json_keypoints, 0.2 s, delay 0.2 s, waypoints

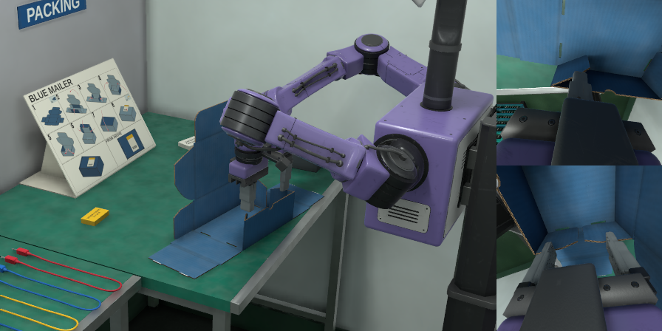R 465 -65 91, 1 1 -100, 99 -14 0, 82. L 437 108 99, 1 -3 -100, -15 -99 3, 0. Base. Camera -329 1572 929, 43 -81 -40, -88 -48 4
{"right": {"points": [463.9, -65.4, 210.9, 414.2, -57.8, 90.6, 514.9, -71.6, 91.1]}, "left": {"points": [436.0, 111.1, 219.3, 435.7, 97.9, 99.6, 438.6, 117.7, 99.1]}, "base": [0.0, 0.0, 0.000]}

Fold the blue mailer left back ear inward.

{"right": {"points": [465.9, -65.3, 196.9, 415.2, -58.0, 76.9, 516.5, -72.2, 76.8]}, "left": {"points": [498.2, 224.8, 222.9, 495.7, 176.6, 112.5, 498.3, 195.4, 106.1]}}
